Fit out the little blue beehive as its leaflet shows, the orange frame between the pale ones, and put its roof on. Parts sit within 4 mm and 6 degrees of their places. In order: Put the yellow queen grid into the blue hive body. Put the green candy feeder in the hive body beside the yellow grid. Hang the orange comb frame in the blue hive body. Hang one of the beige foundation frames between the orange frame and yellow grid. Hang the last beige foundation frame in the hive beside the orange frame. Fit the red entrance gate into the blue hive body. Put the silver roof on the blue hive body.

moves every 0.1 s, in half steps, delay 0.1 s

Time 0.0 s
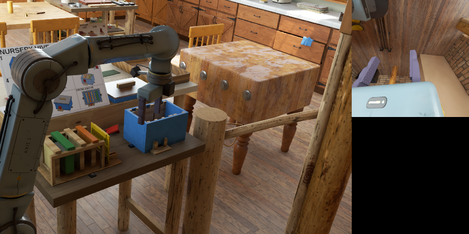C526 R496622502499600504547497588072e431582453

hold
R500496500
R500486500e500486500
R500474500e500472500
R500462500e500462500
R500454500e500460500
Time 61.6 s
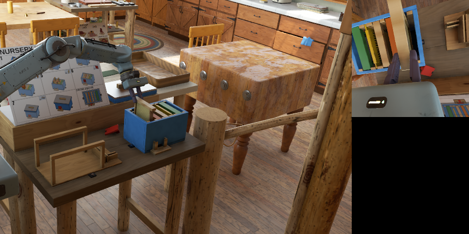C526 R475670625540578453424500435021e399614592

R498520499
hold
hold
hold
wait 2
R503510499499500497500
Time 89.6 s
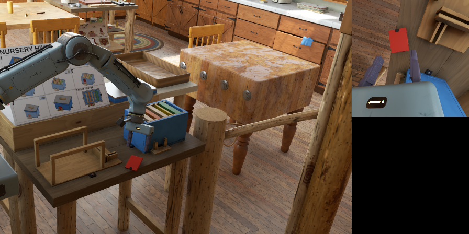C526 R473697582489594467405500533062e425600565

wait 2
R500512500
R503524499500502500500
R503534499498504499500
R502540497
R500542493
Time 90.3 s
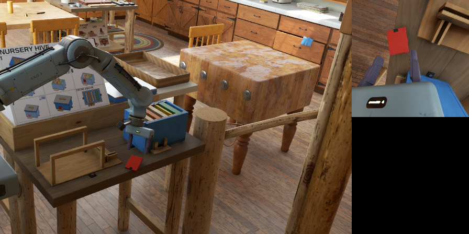C526 R474702582488594467406500534062e426603565

R502534489
R502524489
R504514493
R502506497
R501502498
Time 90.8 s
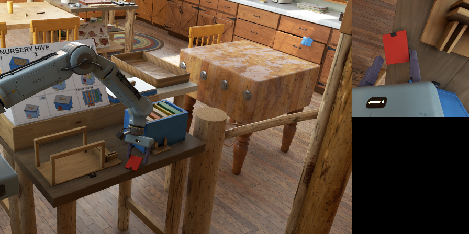C526 R474710580488594467406501534062e428609566

hold
R500500500500502500460
R500500500500502500460
R500500500500500500460
hold
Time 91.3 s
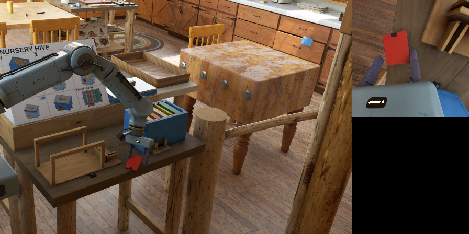C526 R474710580488594467406501535062e428609566

hold
R500500500500500500460
R500500500500500500490
R500500500500500500490
R500500500500500500490
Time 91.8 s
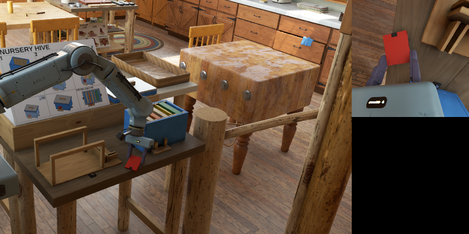C526 R474710580488594467406501535048e428609566

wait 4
R500486500
R500470500499502497500
R499456502499506495500
R498452503500514493500
R496462502499528486500
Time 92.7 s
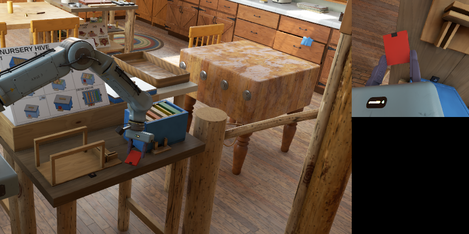C526 R474702580490594467408504540048e425602565

R495478501496540479500
R494488506496552472500
R491490507498560468500
R491488507500564465500
R491488507502562466500
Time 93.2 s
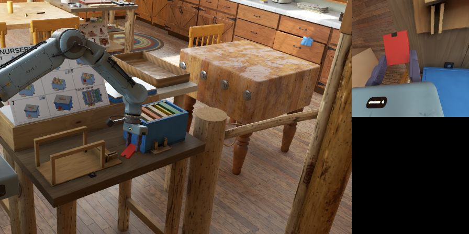C526 R472698581498595469438523575048e419598569

R491490507502562466500
R491488507503564467500
R491488507505564468500e452496534
R491488507508562467500
R491490507510562468500
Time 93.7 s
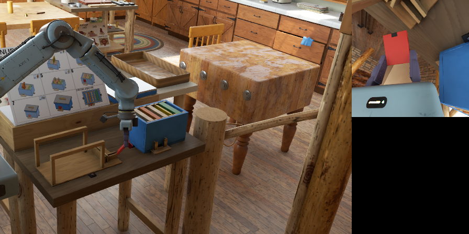C526 R470695583511595471507528596048e404595579

R492488505511564467500
R491490507511562469500
R491490507512558472500
R495492504512548477500
R495494504511540478500
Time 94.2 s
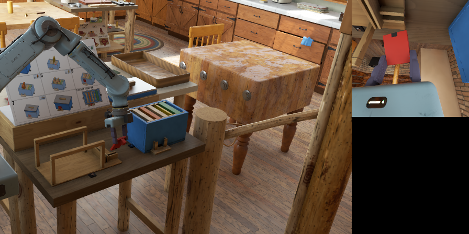C526 R468692585521594473563508577048e393596586

R496506502508530484500
R496516502504520489500
R500520500502510497500
R498520499
R500512500500500500500
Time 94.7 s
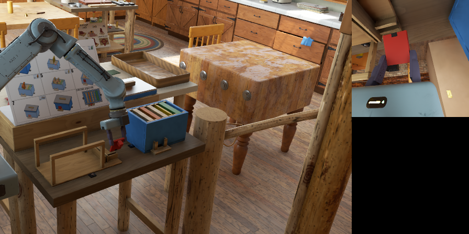C526 R467695585524593473576499565048e390599590

hold
hold
hold
hold
R498506499
R497514498502502501500
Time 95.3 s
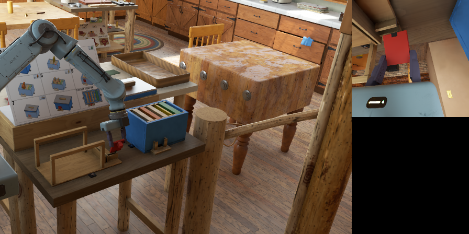C526 R467696585525593473575499566048e390600590

R498514499
R500510500
R500506500498500499500
R501504498494500494500
R497504501481500484500
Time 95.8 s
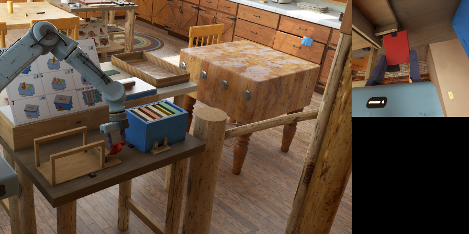C526 R467698585525593472576499565049e390602591

R494506506472500476500
R491510511471498475500
R495510509474498477500
R497512505483500482500
R498516503490500489500
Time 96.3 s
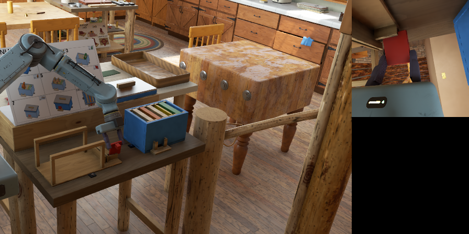C526 R465700587542577452576499565048e374620602

R499514502496500495500
R500510500499500497500
hold
hold
R501504498500500500511
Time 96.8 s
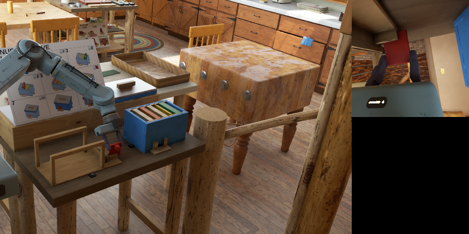C526 R464701588543575450576499565048e373623603

hold
hold
hold
hold
hold
R503488502
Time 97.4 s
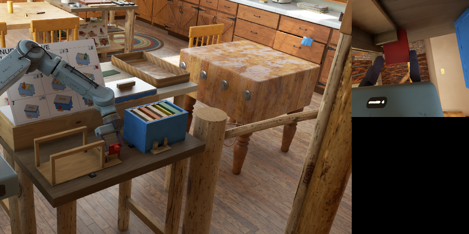C526 R465702587543575450576499565060e373623603

R504476505
R504460505
R502448501501498503503
R499454497500492507503
R499468497497484512503
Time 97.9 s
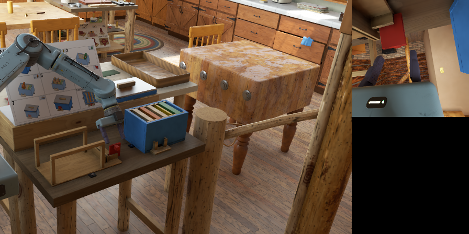C526 R465691588543576452574501567063e373614601

R500484496496472523500
R499494490493460531500
R497498486493448538500
R496500488494438545500
R497498486497432547500
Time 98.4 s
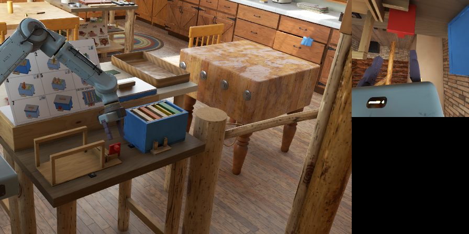C526 R465689585535586464536524590063e383596591

R495498485500428547500
R494500487504426544500
R494500487508426542500
R496500488512424538500
R494500487515424533500
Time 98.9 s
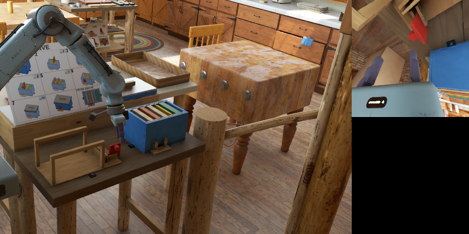C526 R463689581516598486459519589063e405579567

R494502487520424528500
R493504489522424525500
R496504488524426522500
R495504490525432517500
R495504490525438513500
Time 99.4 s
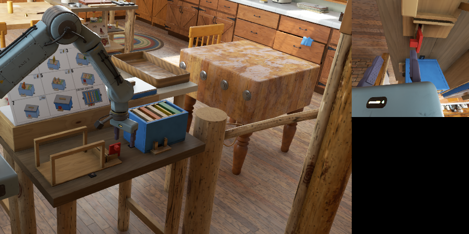C526 R462689578495599510409491540063e424577539

R495506490523446509500
R496506488526444507500
R496508488532438505500
R497508486534436502500
R496508488533436499500
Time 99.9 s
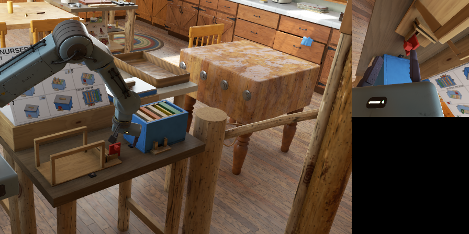C526 R461691575479594528403484480063e436584517

R496506488533442496500
R496506491530452497500
R498506492524462496500
R497504493518472497500
R498502496513480498500
